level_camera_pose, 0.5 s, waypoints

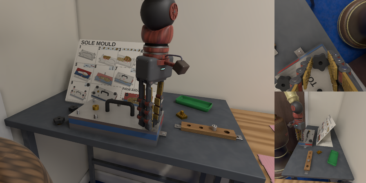R 48 240 423, 0 100 0, -74 0 -68, 33. Camera 320, 1 35 94, 100 -3 0
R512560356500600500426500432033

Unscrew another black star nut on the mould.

R512560356500600500510500400044
